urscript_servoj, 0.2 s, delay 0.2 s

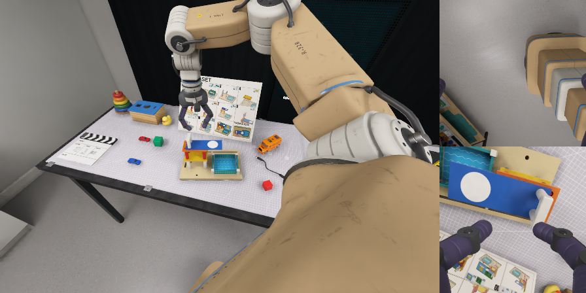R joints 120 37 -128 77 -76 26 73, 459 -383 988, 0 0 -100, 60 80 -1, 39, tips 0 -28 146, 0 27 147. L joints 146 31 -136 86 -84 45 -141, 407 359 1133, 0 0 -100, 0 -100 0, 126, tips 0 75 146, 0 -74 147. Torso joints 503. Base. Head -50 45. Camera 79 -60 1375, 45 -54 -71, -76 -64 1
servoj([2.0919, 0.6385, -2.2279, 1.3499, -1.3231, 0.4547, 1.2810]) # right
rq_move(177) # right
set_thumb([0.000, -0.028, 0.146]) # right
set_index([0.000, 0.027, 0.147]) # right
servoj([2.5467, 0.5383, -2.3723, 1.5011, -1.4622, 0.7854, -2.4681]) # left
rq_move(0) # left
set_thumb([0.000, 0.075, 0.146]) # left
set_index([0.000, -0.074, 0.147]) # left
set_torso([0.503])
set_base([0.000, 0.000, 0.0000])
set_head([-0.8709, 0.7835])

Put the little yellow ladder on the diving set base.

servoj([2.0927, 0.6410, -2.2273, 1.3524, -1.3229, 0.4536, 1.2810]) # right
rq_move(178) # right
servoj([2.5479, 0.5391, -2.3711, 1.5033, -1.4622, 0.7846, -2.4663]) # left
set_base([-0.065, -0.041, 0.0000])
set_head([-0.8683, 0.7830])
